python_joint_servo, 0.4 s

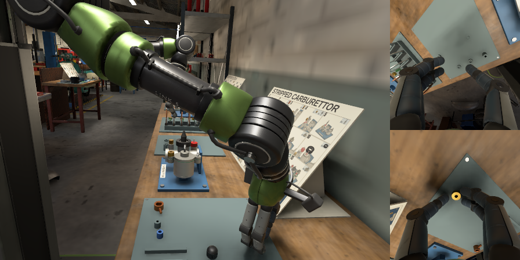R joints 16 16 51 44 -55 96, 554 -295 21, 0 0 -100, -69 -72 0, 22, tips 0 -20 146, 12 19 147, -12 19 146. L joints 5 -9 104 20 -113 51, 397 238 145, 15 18 -97, -62 -75 -24, 40, tips 0 29 146, 12 -28 146, -12 -28 146. Torso joints 826. Base. Camera 388 -641 331, 8 96 -28, 100 -7 6
right.servo_j([0.287, 0.280, 0.896, 0.766, -0.965, 1.668])
right.gripper.move(0.022)
right.move_thumb(0.000, -0.020, 0.146)
right.move_index(0.012, 0.019, 0.147)
right.move_middle(-0.012, 0.019, 0.146)
left.servo_j([0.091, -0.149, 1.813, 0.352, -1.975, 0.883])
left.gripper.move(0.040)
left.move_thumb(0.000, 0.029, 0.146)
left.move_index(0.012, -0.028, 0.146)
left.move_middle(-0.012, -0.028, 0.146)
torso.move(0.826)
base.move(0.000, 0.000, 0.000)

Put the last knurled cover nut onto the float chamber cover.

right.servo_j([0.287, 0.288, 0.869, 0.775, -0.952, 1.651])
right.gripper.move(0.019)
right.move_thumb(0.000, -0.017, 0.146)
right.move_index(0.012, 0.017, 0.147)
right.move_middle(-0.012, 0.017, 0.146)
left.move_thumb(0.000, 0.030, 0.146)
left.move_index(0.012, -0.027, 0.146)
